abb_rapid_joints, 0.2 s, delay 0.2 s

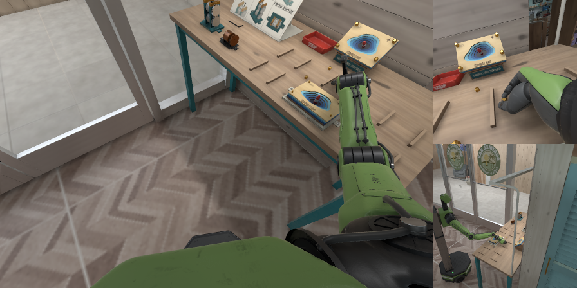R joints 37 37 54 -48 94, 667 -593 24, 71 0 -71, 1 -100 0, 0, tips 15 36 124, 16 60 125, 6 44 65, -10 42 57. Torso joints 659. Base. Head -8 58. Camera 119 -11 540, 53 -7 -85, -14 -99 0
MoveAbsJ [36.9,37.1,54.5,-47.8,94.4], vmax, fine, tool0;
g_MoveTo 0.5;
Set_thumb [15.4,36.3,124.2];
Set_index [16.3,59.7,125.1];
Set_middle [6.2,43.9,65.0];
Set_ring [-10.1,41.6,57.2];
Set_torso [659.1];
Set_base [0.0,0.0,0.0];
Set_head [-8.1,57.9];

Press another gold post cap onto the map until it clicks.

MoveAbsJ [30.9,40.1,70.6,-59.4,99.2], vmax, fine, tool0;
g_MoveTo 0.0;
Set_thumb [16.5,41.0,122.7];
Set_index [16.4,55.2,123.6];
Set_middle [6.2,44.2,66.1];
Set_ring [-10.1,42.1,57.7];
